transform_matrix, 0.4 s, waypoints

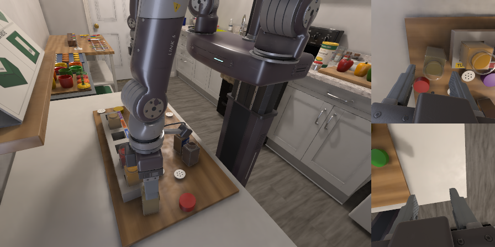R 265 -437 164, 0 0 -100, 0 -100 0, 56. L 445 247 122, 0 0 -100, -19 -98 0, 60. Base. Camera 525 525 495, -43 -71 -57, -88 47 7
right matrix: 1.000 -0.001 0.003 0.265 -0.001 -1.000 -0.005 -0.437 0.003 0.005 -1.000 0.164; gripper: 0.056
left matrix: 0.981 -0.193 0.000 0.445 -0.193 -0.981 0.004 0.247 0.000 -0.004 -1.000 0.122; gripper: 0.060
base: 0.000 0.000 0.000

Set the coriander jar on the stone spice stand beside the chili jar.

right matrix: 1.000 -0.001 0.002 0.266 -0.001 -1.000 -0.005 -0.437 0.002 0.005 -1.000 0.163
left matrix: 0.981 -0.193 0.002 0.447 -0.193 -0.981 0.004 0.246 0.001 -0.005 -1.000 0.072
